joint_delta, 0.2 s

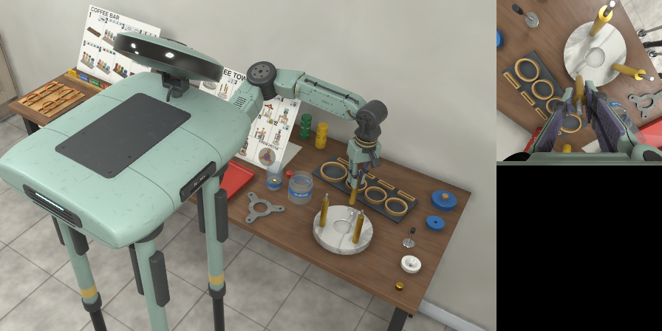R joints -7 110 84 101 -111 -92 -147, 558 -355 177, -1 1 -100, -77 64 1, 19. Torso joints 606. Base. Camera -608 -697 1253, 63 40 -66, 55 -83 2

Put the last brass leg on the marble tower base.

R511488518501519519494494
